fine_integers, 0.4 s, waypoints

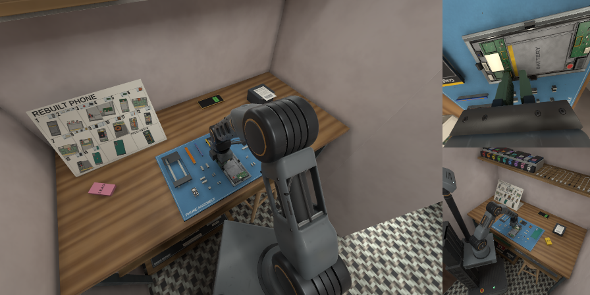R 431 250 41, 1 0 -100, -76 -65 -1, 15. Base. Head 10 53. Camera 13 179 696, 60 10 -80, 17 -99 0
43095,24971,4141,-28451,13169,-140,1481,0,0,0,1677,9203

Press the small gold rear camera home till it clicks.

43006,24998,2910,-28473,13170,-105,1492,-3,0,-2,1674,9202
